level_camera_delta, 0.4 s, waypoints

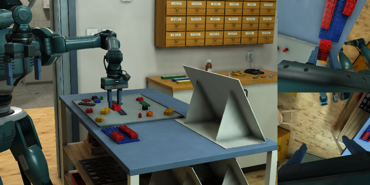R -382 217 1214, 0 100 0, 51 0 86, 110. L -105 393 1571, 0 100 0, -89 0 -46, 30. Base. Camera 503, 0 21 98, 100 0 0

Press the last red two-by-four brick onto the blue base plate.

R500500500 L490544411499503500491 B500500500
